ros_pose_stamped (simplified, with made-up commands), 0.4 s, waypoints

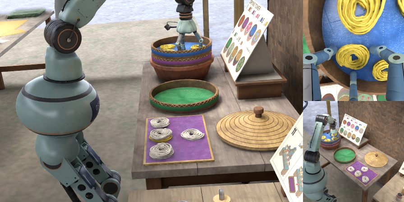R 475 300 152, 1 0 -100, 67 74 0, 83, tips 0 -50 147, 43 24 146, -43 24 147. Base. Camera 387 -1579 690, -5 92 -38, 100 2 -8
pose: {position: {x: 0.4754, y: 0.3002, z: 0.1521}, orientation: {x: 0.357, y: 0.934, z: 0.000, w: 0.003}}
gripper: {position: 0.0829}
thumb: {thumb_x: 0.0000, thumb_y: -0.0498, thumb_z: 0.1467}
index: {index_x: 0.0430, index_y: 0.0241, index_z: 0.1462}
middle: {middle_x: -0.0428, middle_y: 0.0243, middle_z: 0.1466}
base: {forward: 0.0000, left: 0.0000, turn_left: 0.000}

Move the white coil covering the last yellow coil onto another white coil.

pose: {position: {x: 0.4748, y: 0.2980, z: 0.1905}, orientation: {x: 0.353, y: 0.935, z: 0.000, w: 0.003}}
gripper: {position: 0.0878}
thumb: {thumb_x: 0.0000, thumb_y: -0.0529, thumb_z: 0.1467}
index: {index_x: 0.0458, index_y: 0.0266, index_z: 0.1462}
middle: {middle_x: -0.0449, middle_y: 0.0263, middle_z: 0.1466}
